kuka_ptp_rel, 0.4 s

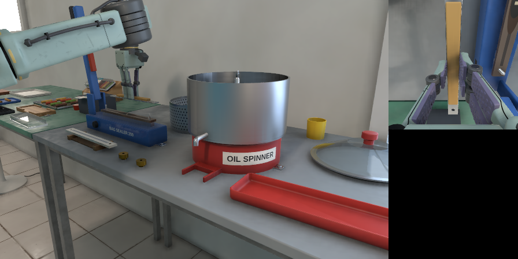R joints 12 104 -91 70 104 -94 -32, 794 245 875, -1 0 -100, -100 0 1, 18. Torso joints 583. Base. Camera 146 -601 1048, 73 63 -29, 65 -76 -2

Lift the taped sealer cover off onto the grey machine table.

PTP_REL {A1 -1.35, A2 -5.31, A3 -3.05, A4 0.32, A5 -3.97, A6 4.70, A7 1.01}
GRIP(0.5)
SET_torso({t1 -1.2})
